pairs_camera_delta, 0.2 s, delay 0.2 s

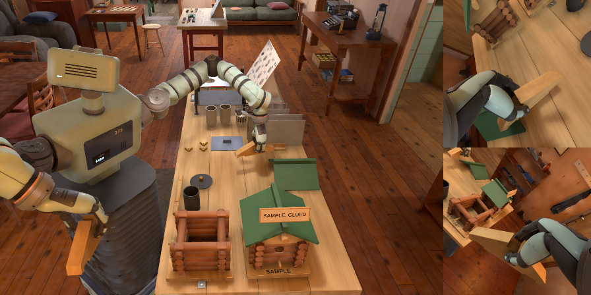R -252 156 571, 0 81 58, 99 -7 9, 20, tips 13 22 104, 18 54 105, 3 54 105. L 137 -3 1225, -14 54 83, -32 -82 48, 20, tips 12 -22 104, 19 -55 105, 3 -56 105. Base. Camera 836, 0 -82 -58

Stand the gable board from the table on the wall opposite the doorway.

R: position x=+0 y=+0 z=+0 grip=-15 thumb thumb_x=+0 thumb_y=+12 thumb_z=-2 index index_x=+0 index_y=-8 index_z=-2 middle middle_x=+0 middle_y=-4 middle_z=-1 | L: position x=-36 y=+28 z=-112 rotation rx=-0.4 ry=-15.5 rz=-10.7 grip=-15 thumb thumb_x=+2 thumb_y=-19 thumb_z=-6 index index_x=-1 index_y=+14 index_z=-5 middle middle_x=+1 middle_y=+6 middle_z=-2 | base forward=+0 left=+0 turn_left=+0.0
